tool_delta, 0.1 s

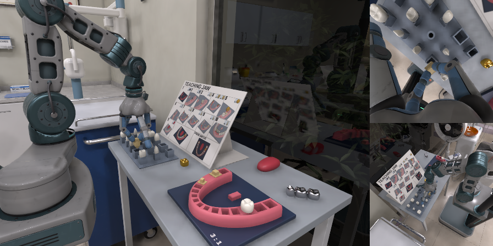R -185 298 785, -3 100 5, 51 6 -86, 160, tips 0 -126 136, 15 0 159, 0 126 136, -14 0 159. Base. Camera 383, 0 30 96, 100 0 0

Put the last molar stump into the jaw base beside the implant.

R506520477500500493500t500500500i488500495m500500500r512500495 B500500500
